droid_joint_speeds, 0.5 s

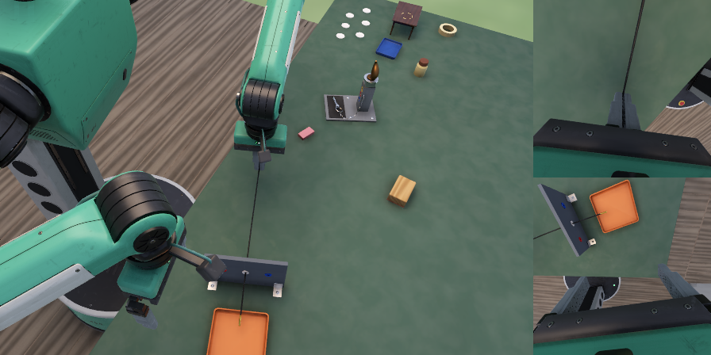R joints 128 77 -113 124 -75 98 -134, 430 -387 1034, 0 0 -100, 0 -100 0, 110. L joints 104 17 -114 110 -84 67 7, 481 7 857, 1 1 -100, -99 -15 -1, 2. Torso joints 567. Camera 615 -597 1656, -11 58 -81, 97 24 4

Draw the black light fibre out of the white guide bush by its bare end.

[0.00, 0.00, 0.00, 0.00, 0.00, 0.00, 0.00, 0.00, 0.07, 0.27, -0.03, 0.20, -0.02, 0.02, -0.08, 1.00, 0.000]
